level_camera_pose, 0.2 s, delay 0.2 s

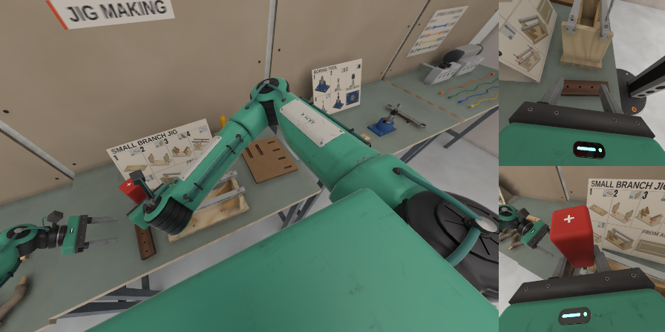R -315 468 237, -70 56 45, 54 1 84, 42. L -495 635 200, 74 58 33, 40 1 -92, 70. Base. Camera 764, 0 79 62, 100 0 0
R421617309430556545554501584042 L376659300574558533540501408070 B500500500

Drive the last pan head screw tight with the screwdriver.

R415613318451554568582501557032
